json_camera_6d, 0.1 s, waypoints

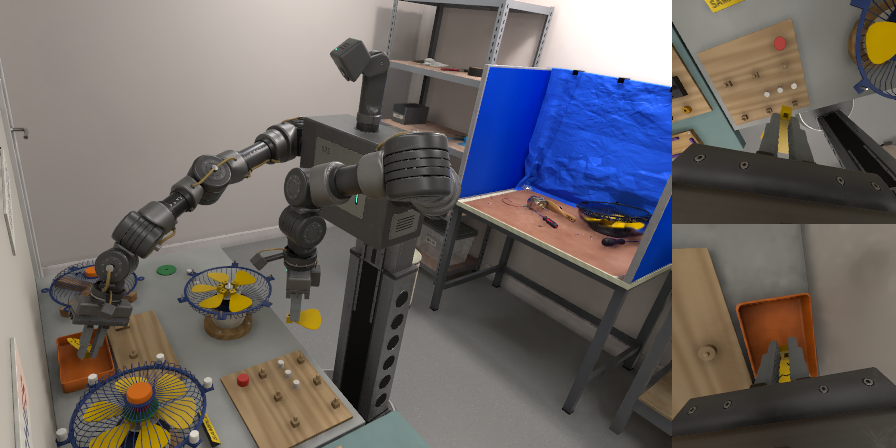R -544 280 979, -35 94 7, -69 -20 -69, 13. L -88 190 963, -11 90 42, -8 -43 90, 13. Base. Camera 768, 11 -90 -42
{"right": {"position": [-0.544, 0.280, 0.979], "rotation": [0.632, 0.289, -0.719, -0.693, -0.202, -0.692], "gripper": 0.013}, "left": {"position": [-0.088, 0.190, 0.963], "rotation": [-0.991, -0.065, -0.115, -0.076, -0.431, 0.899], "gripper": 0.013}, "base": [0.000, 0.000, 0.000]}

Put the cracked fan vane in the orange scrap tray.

{"right": {"position": [-0.543, 0.280, 0.978], "rotation": [0.635, 0.293, -0.715, -0.691, -0.198, -0.695], "gripper": 0.000}, "left": {"position": [-0.088, 0.190, 0.963], "rotation": [-0.991, -0.062, -0.117, -0.079, -0.433, 0.898], "gripper": 0.000}, "base": [0.000, 0.000, 0.000]}
